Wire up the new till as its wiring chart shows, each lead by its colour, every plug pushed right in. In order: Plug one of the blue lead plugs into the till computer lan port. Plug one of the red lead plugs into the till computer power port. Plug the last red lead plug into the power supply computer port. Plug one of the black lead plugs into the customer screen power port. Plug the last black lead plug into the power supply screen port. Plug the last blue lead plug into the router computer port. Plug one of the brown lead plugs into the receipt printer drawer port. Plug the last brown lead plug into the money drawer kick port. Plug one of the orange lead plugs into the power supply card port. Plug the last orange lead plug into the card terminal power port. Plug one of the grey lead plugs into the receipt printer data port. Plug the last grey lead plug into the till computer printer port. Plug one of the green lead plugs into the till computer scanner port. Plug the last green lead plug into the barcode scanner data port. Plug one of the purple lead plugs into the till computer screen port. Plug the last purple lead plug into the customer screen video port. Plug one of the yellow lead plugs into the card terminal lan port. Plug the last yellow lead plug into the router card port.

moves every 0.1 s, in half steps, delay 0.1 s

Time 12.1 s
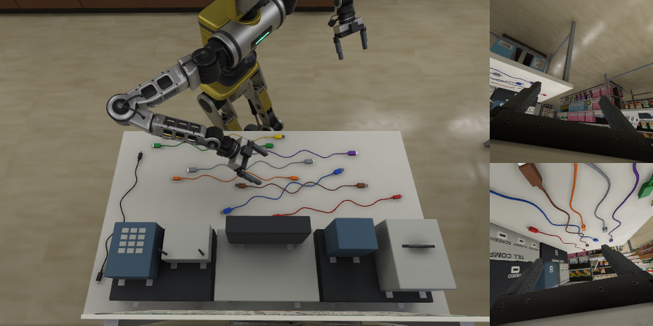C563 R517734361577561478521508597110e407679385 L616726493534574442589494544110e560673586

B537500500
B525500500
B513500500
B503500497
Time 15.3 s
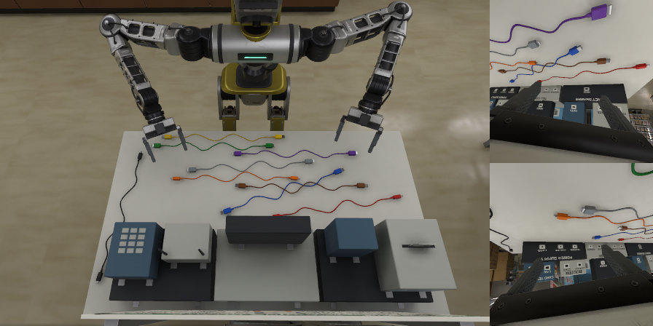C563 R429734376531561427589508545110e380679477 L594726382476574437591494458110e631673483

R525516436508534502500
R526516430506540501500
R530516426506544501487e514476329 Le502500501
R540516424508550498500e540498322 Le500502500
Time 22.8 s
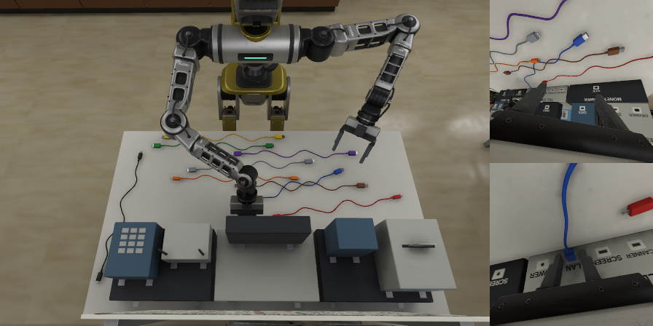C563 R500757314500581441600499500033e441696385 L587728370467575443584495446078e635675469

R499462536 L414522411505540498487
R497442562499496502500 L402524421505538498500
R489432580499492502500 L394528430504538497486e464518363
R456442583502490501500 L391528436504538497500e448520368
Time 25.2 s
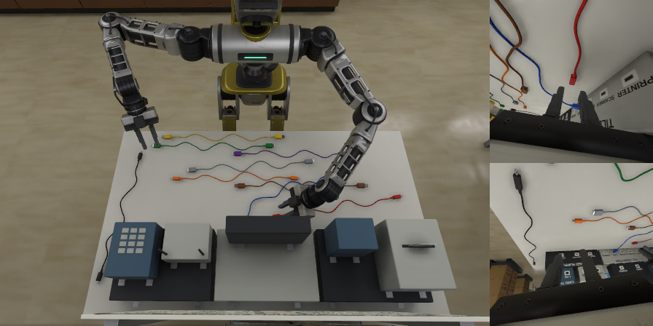C563 R415721378520581445594500533033e379677477 L531752328443582492514500401028e599694393

L492520498501496498500
L485542499501490498500
L485548499
L492540498500496500500
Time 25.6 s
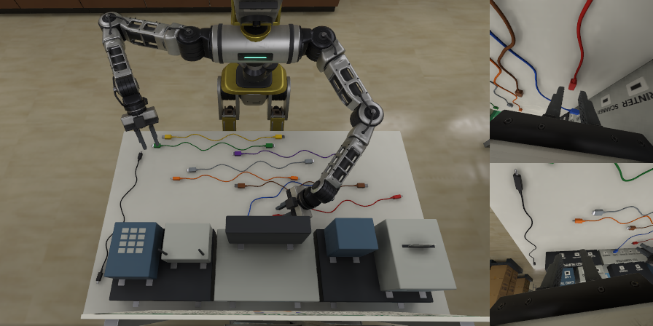C563 R415721378520581445594500533033e379677477 L529758328444582490519500402028e598696392

L496522498
L500508500
L500500500
L500500500500500500472
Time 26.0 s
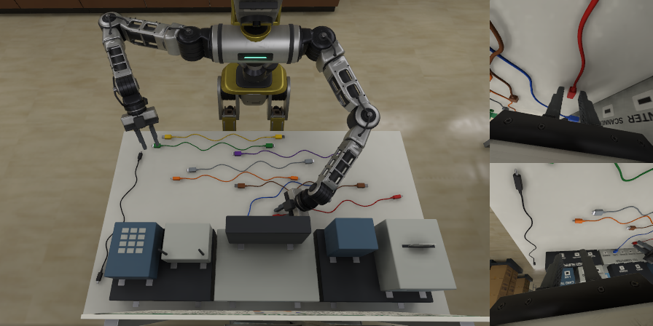C563 R415721378520581445594500533033e379677476 L528762328444582489520500402028e596698392

hold
hold
hold
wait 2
L496478500500496500500
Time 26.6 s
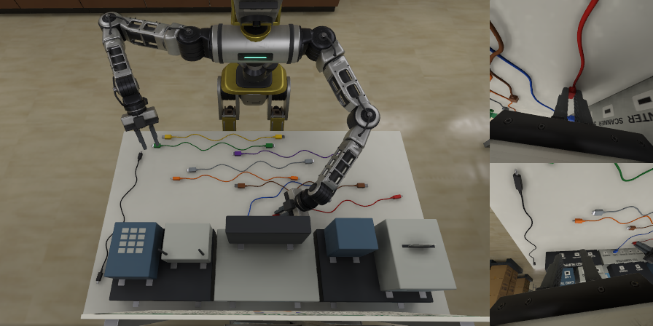C563 R415721378520581445594500533033e379677476 L528762328444582489520500402012e596699392

L488452501500488500500
L469432504500472500500
L449426507500456500500e511440492
L431436511500450500500
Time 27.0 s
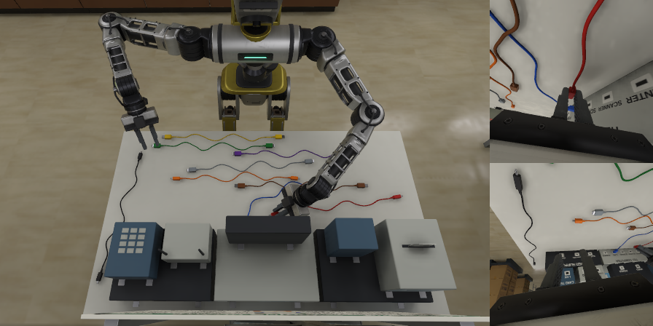C563 R415721378520581445594500533033e379677476 L526755328445582485526500404012e599694392

L421456517502450501500
L414472522501450503500e455502478
L405478525501446503500e434524474
L397482524499440502500e408518469
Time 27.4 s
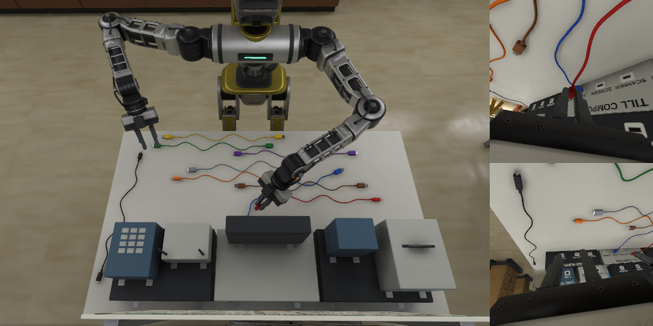C563 R415721378520581445594500533033e379677476 L508743331455582465562500422012e593686388

L391482526500438500500
L389482530500436500500
L391482530500436500500
L403482533499438502500
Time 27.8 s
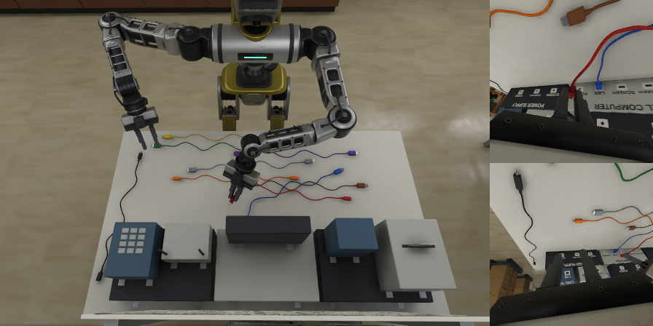C563 R415721378519581445594500533033e379677476 L488739336472582450587500451012e568688382

L441488539499444502500
R500500500 L491498538500456500500e445496509
L551516518500476500500
L577536487
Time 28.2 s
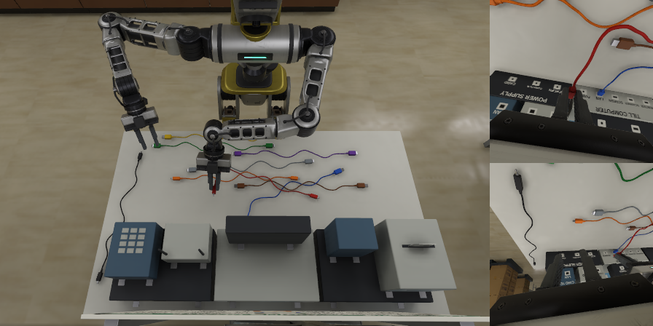C563 R415721378520581445594500533033e379677476 L472736345498582443600500496012e545688384

L552558444
L514566414
L501566408
L504556416e468518510
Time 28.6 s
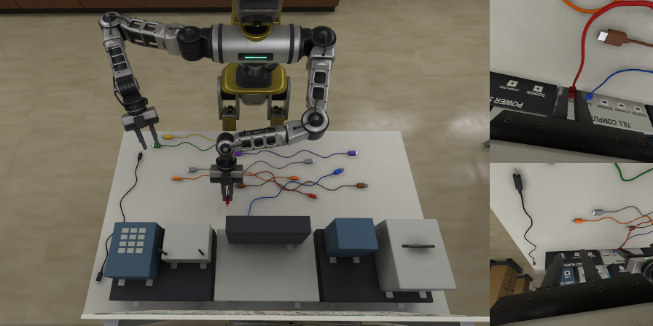C563 R415721378520581445594500533033e379677477 L482747335500582443600500500012e552693383

L505540435
L503526456
L501512480
hold
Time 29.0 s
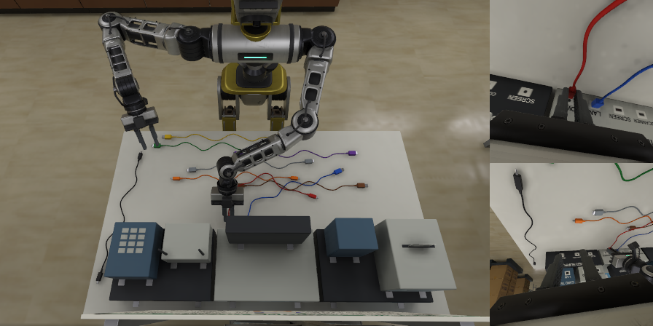C563 R415721378519581445594500533033e379677476 L483757321500582443600500500012e546697385

hold
L499500497
L501500494
L502500492
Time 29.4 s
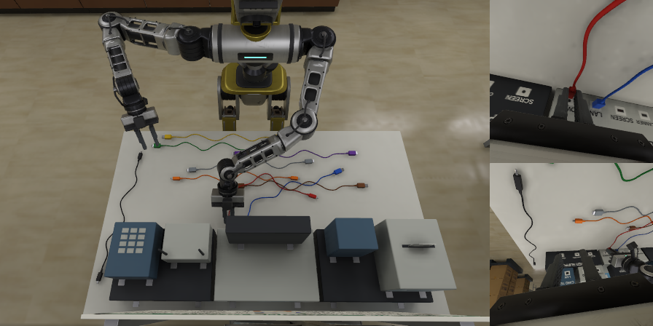C563 R415721378520581445594500533033e379677476 L484757320500582443600500500012e546697385

L503500490
L501500489
L500500491
L500500491497500501500
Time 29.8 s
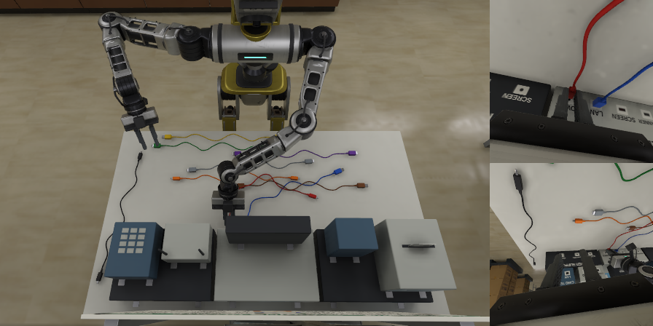C563 R415721378520581445594500533033e379677476 L484757318500582443600500499012e545697386

L501500489
L501500489
L499500488
L499500484
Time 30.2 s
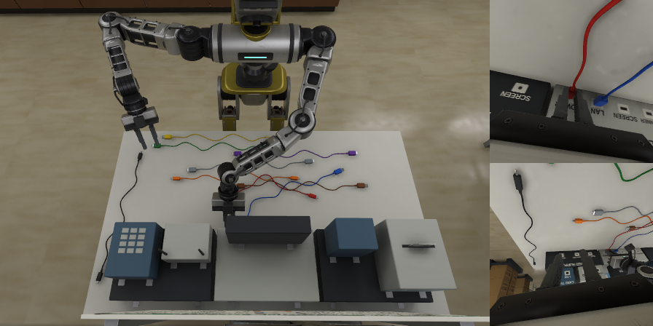C563 R415721378520581445594500533033e379677476 L484757316500581442600500500012e544697386

L499500481
L499500481
L500500479496500500500
L499500481
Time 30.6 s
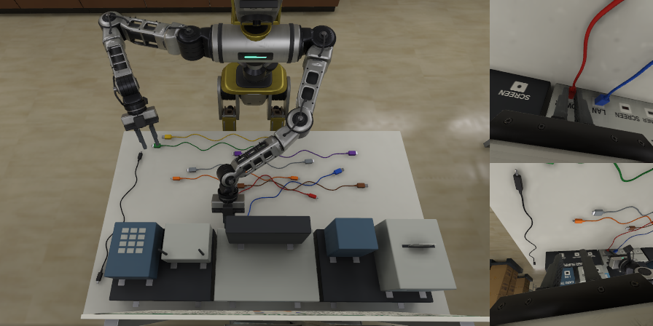C563 R415721379520581445594500533033e379677477 L484757314500582443600500500012e542697386

L500500482
L500502482495502502500
hold
hold
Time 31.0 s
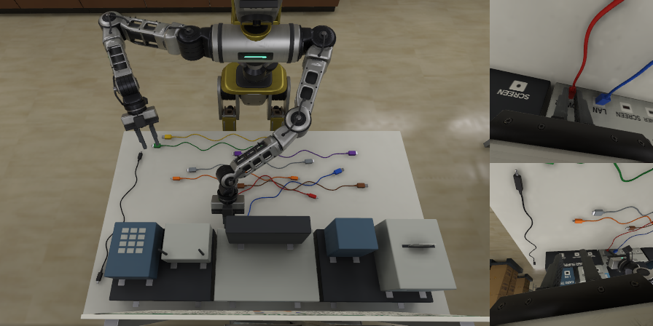C563 R415721379519581444594500533033e379677477 L484757314500582443600500500012e541697387

L498500490
L499500497496502500516
L498500499
hold
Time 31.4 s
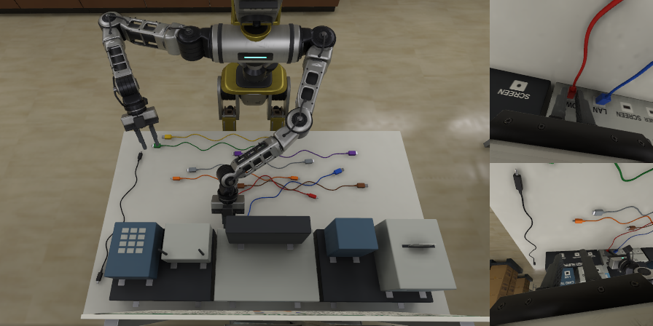C563 R415721378520581445594500533033e379677476 L484757314500581442600500500028e542697386

hold
L501496503
L501482516
R503500499 L500462534
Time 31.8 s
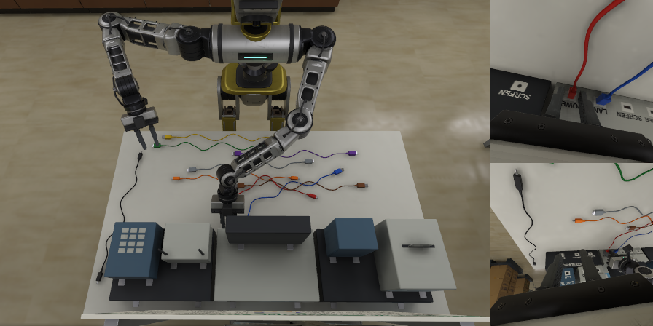C563 R415721378520581445594500533033e379677476 L484757314500581441600500500028e542697386

R524504493500496500500 L500444559500502500500e552468482
R552508482500492500500 L509436577500506500500e567462481
R583512472500486500500 L545446578500508500500
R607516464500482500500 L580458567500508500500
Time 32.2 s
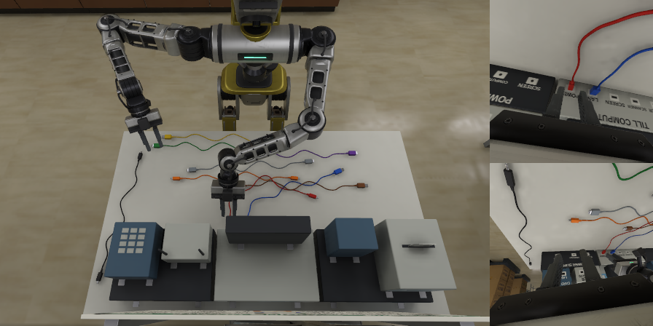C563 R420722376521581445593500536033e378677472 L485746326498581441600500497028e553691383

R623518461502480501500 L604470555503510499500
R626518463502480501500 L615476547503510499500e629480517
R629518466500480500500 L619480540501508498500e627480529
R629520471500480500497 L620480539501508498500e627480542
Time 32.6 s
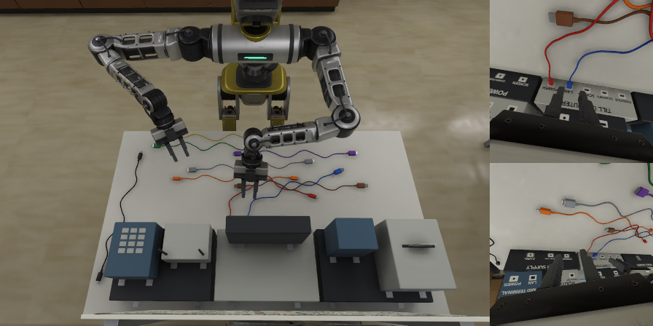C563 R446726368529581450587500549033e377678445 L505738339494581441599500490028e579688383

R630520476500478500500e551508369 L622480535500510500500e626480558
R633518480500478500500e564508375 L623480533500510500500e624480573
R632516482498480499500e575512384 L621480532501510498500e617478587
R631520483500480500500e588516393 L622480531503510499500
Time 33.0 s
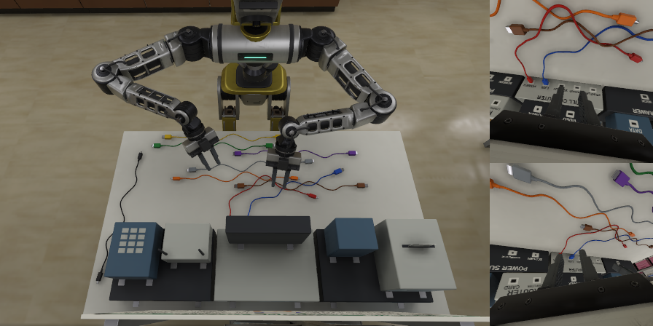C563 R474730363536582455578500562030e388680416 L531734347490580441599500483028e607683396

R633518484500478500500e596514404 L622478531503508499500
R633518484500478500500 L621478532500508500500
R631520483500478500500 L617480539500510500500
R630520481500480500500 L615480547501510498500
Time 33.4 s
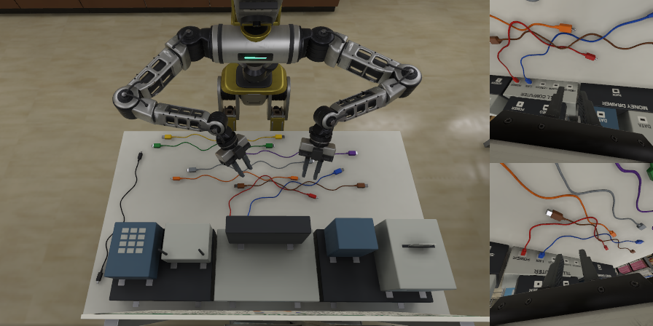C563 R503734359542582461568500574030e409683395 L557729354486581442597500476028e628679420

R631518479499480497500e613512453 L611480555501508498500
R629518478499478497500 L609482560500508500500
R629518475500478500500 L600484562500510500500
R627520474500478500500 L589486558500508500500
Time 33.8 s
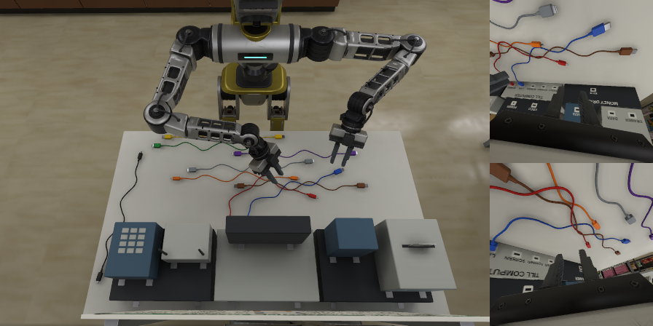C563 R531739355548582468555500583030e434687384 L581725365482581444595500469028e637677452

R614532477500480500500 L569488545500506500500e489502589
R593546479498482499500 L547492532501504498500e490506561
R556552484498484499500 L524498515e496504529
R524548490498490499500 L509500505e500500509
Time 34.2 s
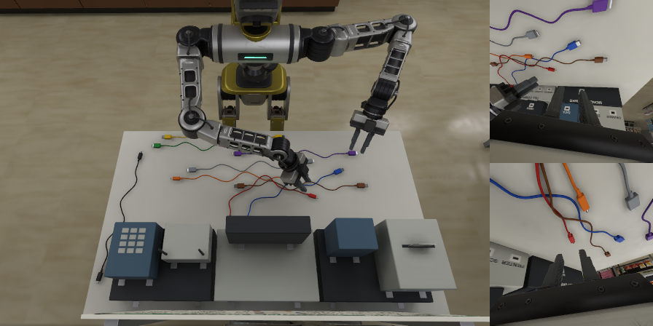C563 R556746350552582476542500591030e459692384 L596722376479581444594500465028e635677473

R506530494 L500500500500500500500e501500503
R501510498500498500500 Le502500501
hold
hold
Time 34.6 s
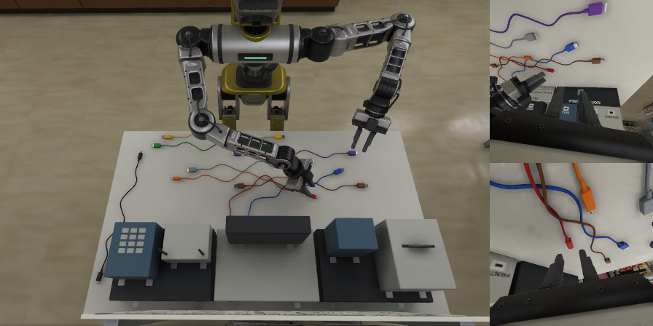C563 R560753349553582478537500593030e463696385 L598722376479581445594500465028e634677474

R505510496501496498500
R508520493501490498500
R513530493500488500500
R514536496498488499500
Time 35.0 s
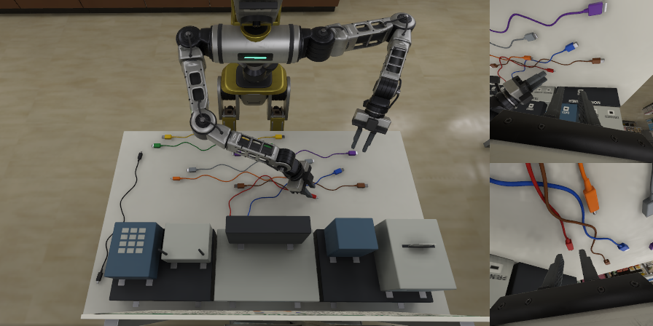C563 R561755348554582481534499594030e465697386 L597722376479581445594500465028e634677474

R511534497
R504526497500498500500
R501514498
hold
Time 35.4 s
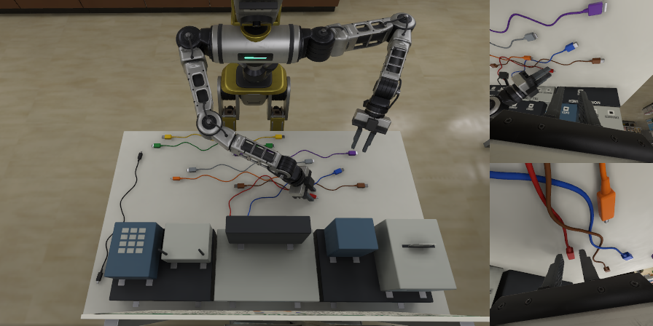C563 R563761348555582484529500596030e469702388 L597722376479581445594500465028e634677474

hold
R500500500500500500470
hold
hold
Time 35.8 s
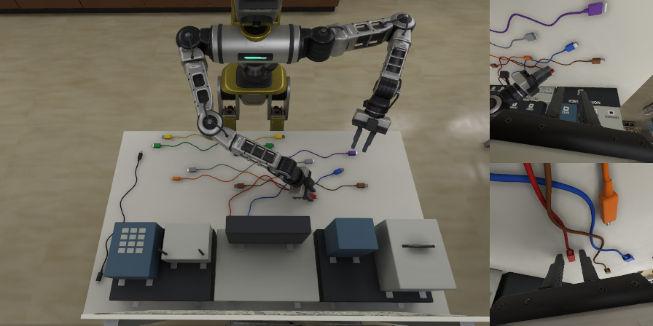C563 R563762348555582484529500596016e469702388 L597722376479581445594500465028e634677474

hold
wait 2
R496478500500502500500
R488452498500508500500e477468483
R463428494500518500500e451448474
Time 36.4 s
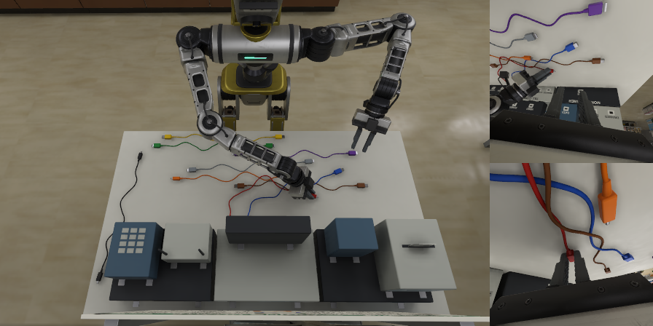C563 R562761348555582483529500596012e468701388 L598722376479581445594500465028e634677474

R437418491500528500500
R410426486500534500500
R390440485500536500500
R380454484502536501500
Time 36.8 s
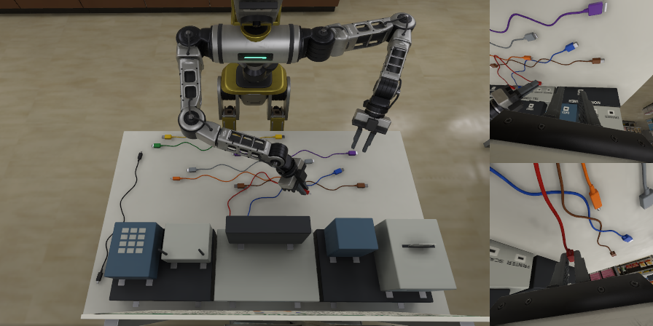C563 R550745346551582473547500588012e454690383 L597722376479581445594500465028e634677474

R375462484502536501500e400472510
R372474484500536500500e402476518
R370484485500538500500e403480525 Le502504501
R368494484502538501500
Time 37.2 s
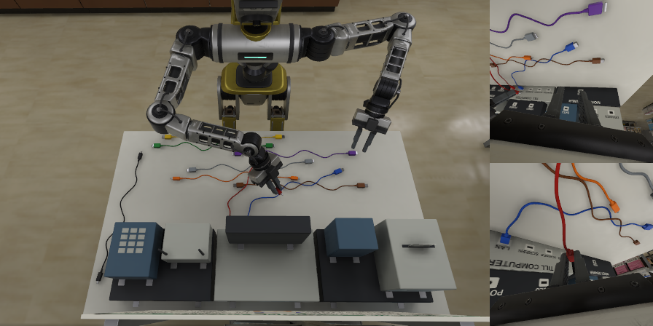C563 R523736342542581460569500573012e431684385 L598722376479581445594500465028e634676474

R368498484502536501500
R366500483500536500500
R367504486500536500500
R370508485502536501500e430494551
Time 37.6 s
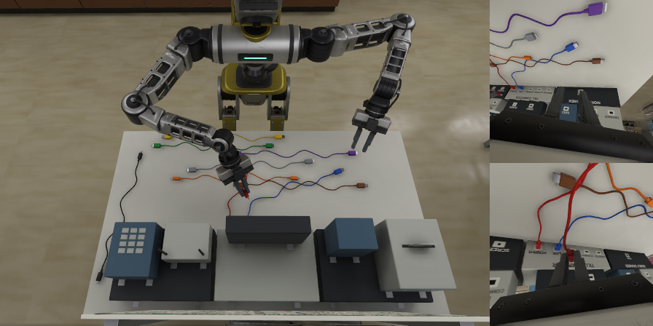C563 R495735339530582450586500551012e411683393 L597722376479581445594500465028e634677474

R370514485501536503500e439496551
R371526486499538502500e445504552
R375540488500538500500e453508550
R380548484500536500500
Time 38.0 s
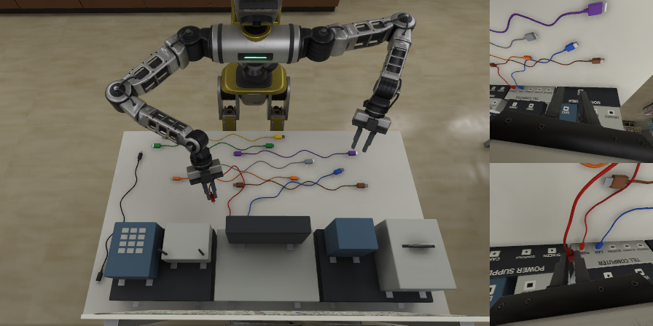C563 R466738336515582444597500526012e398683405 L598722376479581445594500465028e634677474

R390556478500532500500
R417560456500524500500
R450558437499514502500
R478546439
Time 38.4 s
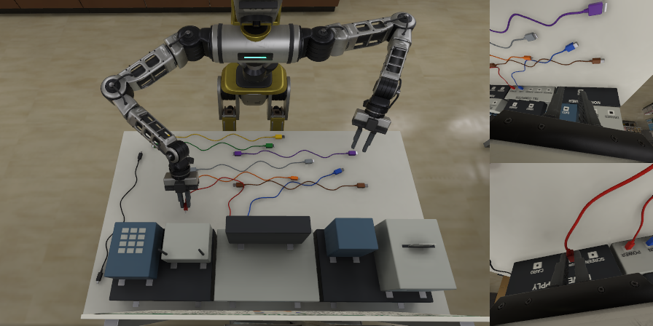C563 R443750330502582442600499503012e393687411 L597722376479581445594500465028e634677474

R493530453
R500514475
hold
R500498500500500500500
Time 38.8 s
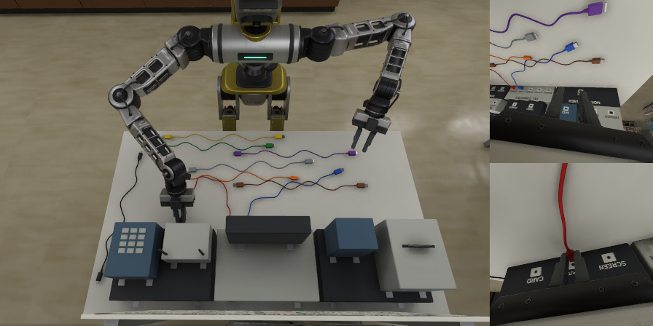C563 R440757320500582442600500500012e398691406 L597722376479581445594500465028e634677474

R500498500
hold
R500498496
R498498492
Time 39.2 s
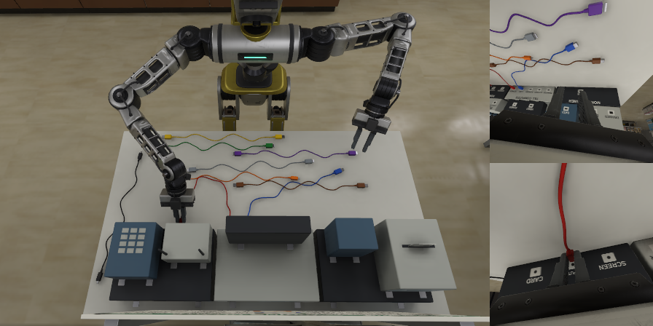C563 R440757320500582442600500500012e398691406 L597722376479581445594500465028e634677474

R496498491
R496498491
R498498490
R499498488
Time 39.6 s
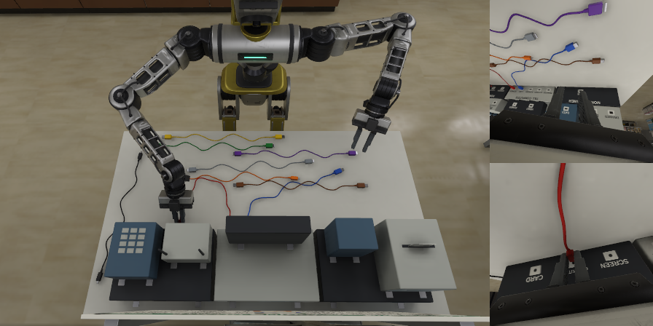C563 R439757319500582442600500500012e398691406 L597722376479581445594500465028e634677474

R499500488
R501500489
R501500489
R502498488
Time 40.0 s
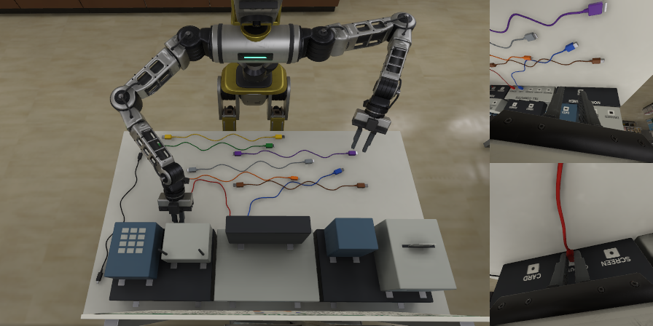C563 R439757316500582443600500500012e399691404 L597722376479581445594500465028e634677474

R503500486
R502500483
R502500483496498498500e506496492
R501500480
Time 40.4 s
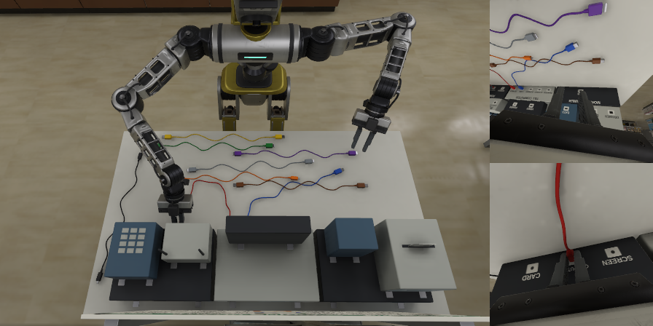C563 R439757315499582443600501500012e401691403 L597722377479580444594500465028e634677474

R501500480
hold
hold
R501498494
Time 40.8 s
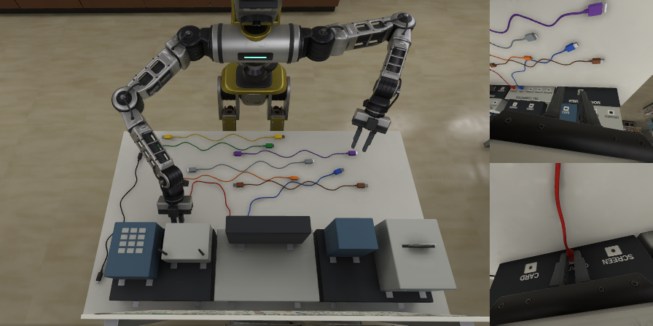C563 R439757314500582443600500500012e401690403 L597722377479581444594500465028e634677474

R501498498496500500516
R501498498
hold
R500500500500500500500
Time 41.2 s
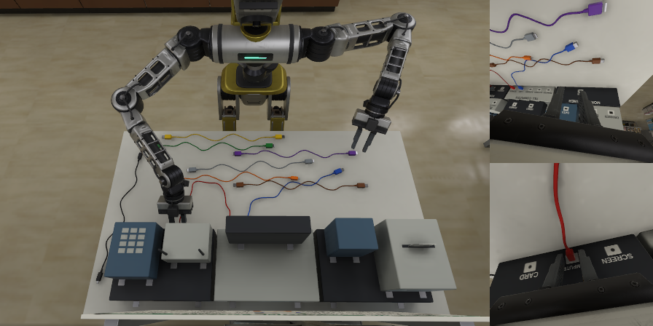C563 R439757313500581441600500500028e401690403 L598722376479581445594500465028e634677474

R498498504
R498482517
R500464534500494500500
R505450550500474500500
R506448562500454500500
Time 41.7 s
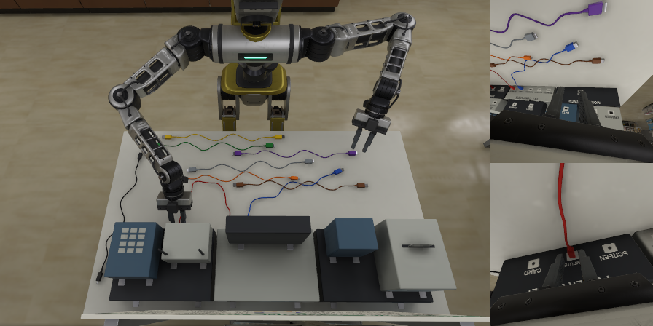C563 R439753317501581442600500502028e398688406 L598722376479581445594500465028e634677474

R498454564500440500500
R490468562502434501500
R476482558502434501500
R465494554500436500500
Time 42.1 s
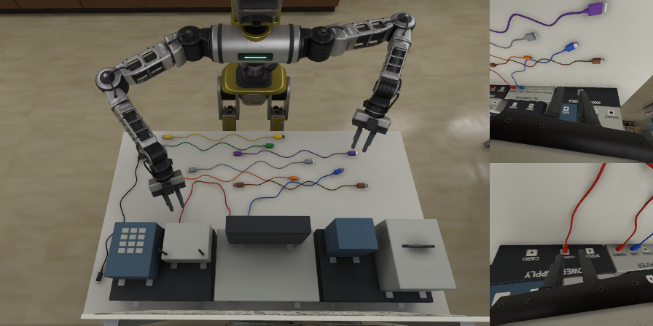C563 R438743331524581447591500541028e387683419 L597722376479581445594500465028e634677474

R456500554500438500500
R452500556499436502500
R449500557499434502500
R448502559500432500503
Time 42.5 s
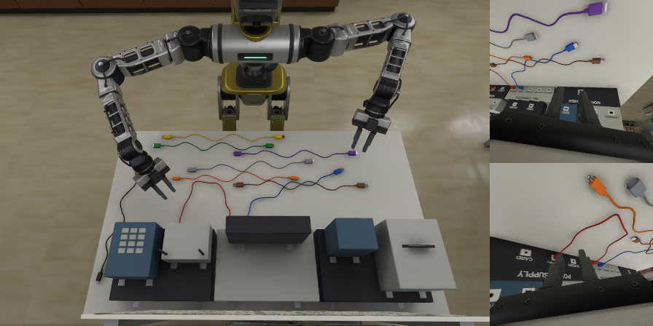C563 R429742343544582463562501578028e382683430 L597722376479581445594500465028e634677474

R446502560500432500500e497494505
R445502561500432500500
R443500560499432502500
R442502562501432503500
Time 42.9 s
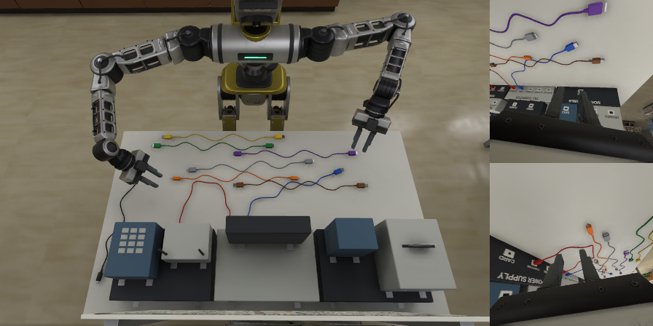C563 R418742356557582489517501598031e381682432 L597722376479581445594500465028e634677474

R440502561501432503500
R440504561501432503500
R439504560501432503500
R437504559501432503500
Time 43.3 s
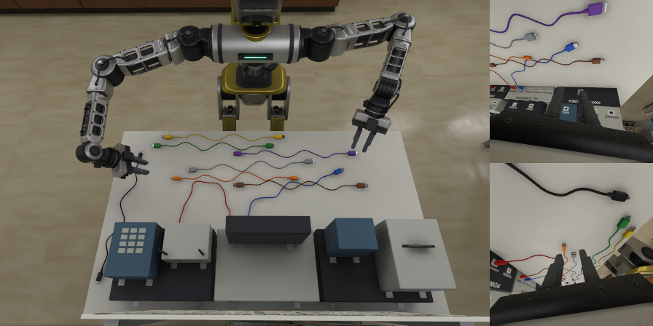C563 R405742369554582517468502595031e382683430 L597722376479581445594500465028e634677474

R437506559501432503500
R439512556501432503500
R453526545501434503500
R473542533501438503500e505502487
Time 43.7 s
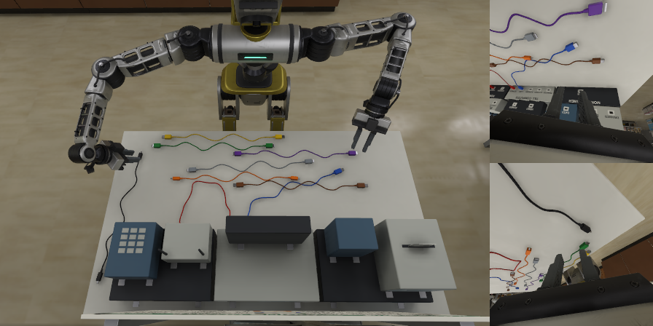C563 R393743380542582538430502572031e382683429 L597722376479581445594500465028e634677474

R489544521499450502500
R494536511499464502500
R497522505500480500500
R499510502500492500500
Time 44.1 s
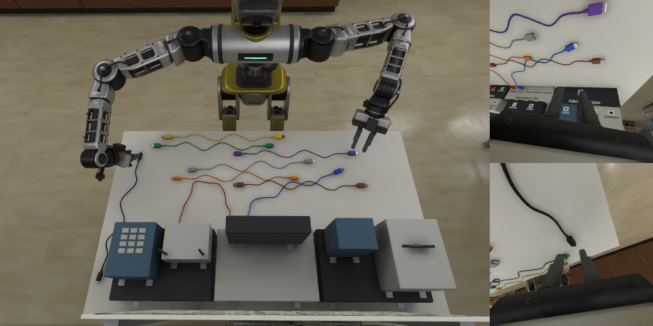C563 R388751387522583552407501538031e383684426 L598722376479581445594500465028e634677474

hold
hold
R506518510502500501500
R508538520504498502500
